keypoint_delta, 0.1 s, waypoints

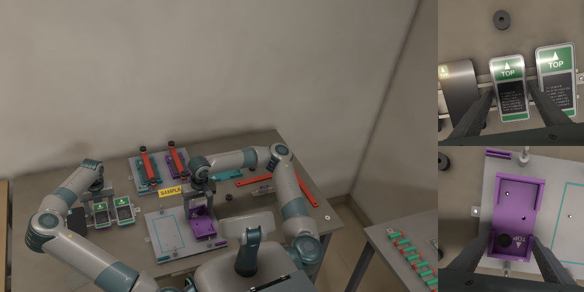R -21 1336 1134, 0 100 0, -94 0 -33, 82. L -414 1353 1123, 0 100 0, 95 0 32, 77. Base. Camera 1379, 3 65 76, 100 -5 0

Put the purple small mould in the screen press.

R499503500491499496511500503 L501500500500499500500499500 B500501500
